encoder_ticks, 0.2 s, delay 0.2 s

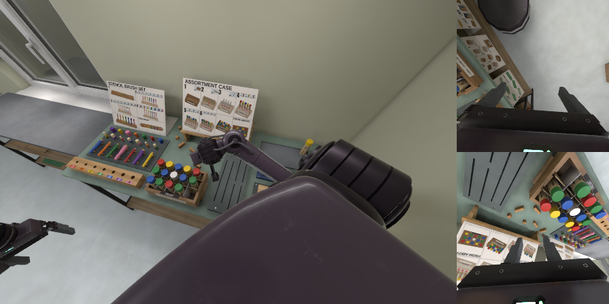R joints -3 25 -8 123 -58 -81 91, 469 -215 1070, 54 -13 -83, 24 97 0, 42. L joints 95 55 -113 86 -71 4 122, 510 343 1067, 0 0 -100, 0 100 0, 110. Torso joints 931. Base. Head -41 54. Camera 111 -46 1632, 44 -38 -81, -65 -76 0
2017,2336,1952,3445,1391,1128,3079,42,3132,2668,762,3030,1236,2097,3435,110,931,0,0,2048,1585,2666

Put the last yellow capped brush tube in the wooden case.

1914,2349,2181,3463,1306,1229,3071,42,3134,2668,762,3030,1234,2098,3435,110,930,0,0,2048,1585,2666
